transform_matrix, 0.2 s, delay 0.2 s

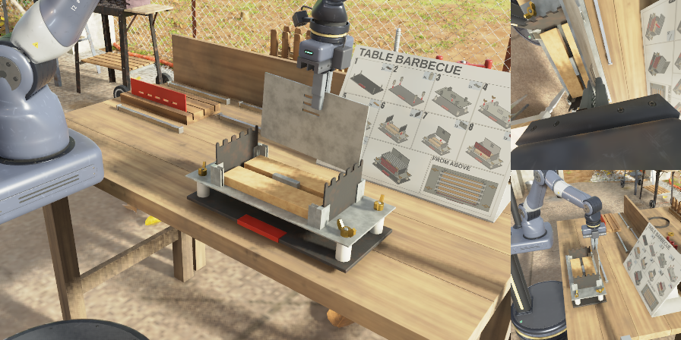R 398 -461 235, 0 6 -100, 100 -1 0, 3. Base. Camera -437 -985 582, 69 56 -45, 64 -77 2
matrix: 0.005 1.000 -0.001 0.398 0.998 -0.005 0.065 -0.461 0.065 -0.001 -0.998 0.235; gripper: 0.003
base: 0.000 0.000 0.000

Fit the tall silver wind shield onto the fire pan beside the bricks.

matrix: 0.005 1.000 -0.001 0.398 0.998 -0.005 0.069 -0.463 0.069 -0.002 -0.998 0.221; gripper: 0.000
